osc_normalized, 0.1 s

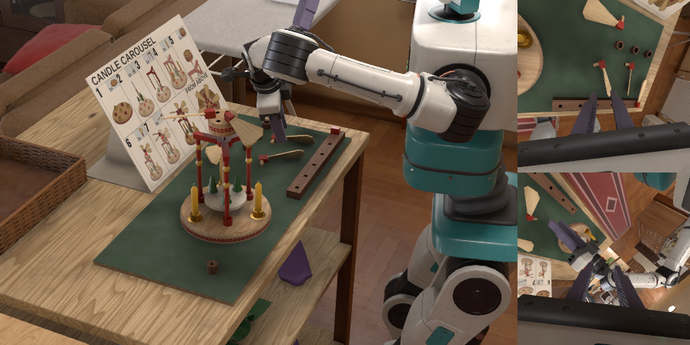R 390 -110 366, 12 81 -58, -47 56 68, 44. L 423 -84 124, -12 -39 -91, 16 -91 37, 29. Base. Camera 119 1633 1109, 17 -83 -53, -98 -20 0

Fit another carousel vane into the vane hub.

[-0.058, 0.009, -0.010, -0.005, 0.143, -0.106, 0.32, -0.014, -0.051, -0.073, -0.024, 0.012, 0.042, 0.55, 0.000, 0.000, 0.000]
